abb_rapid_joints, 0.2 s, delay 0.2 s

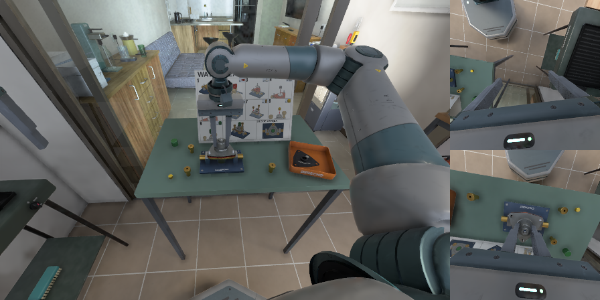R joints 105 41 -91 113 -77 93 -89, 541 -184 103, 0 0 -100, 33 95 0, 31. L joints 131 50 -109 103 118 -97 50, 542 315 236, 0 0 -100, 0 100 0, 128. Torso joints 575. Camera 132 -31 466, 68 -28 -68, -38 -93 0
T_ROB_R: MoveAbsJ [104.8,40.7,-91.5,112.8,-76.6,93.2,-88.6], vmax, fine, tool0;
T_ROB_R: g_MoveTo 31.4;
T_ROB_L: MoveAbsJ [131.1,50.3,-109.4,102.7,117.5,-97.4,49.8], vmax, fine, tool0;
T_ROB_L: g_MoveTo 128.0;
Set_torso [575.3];

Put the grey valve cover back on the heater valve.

T_ROB_R: MoveAbsJ [104.1,40.7,-91.7,113.1,-77.3,92.8,-88.4], vmax, fine, tool0;
T_ROB_R: g_MoveTo 1.2;
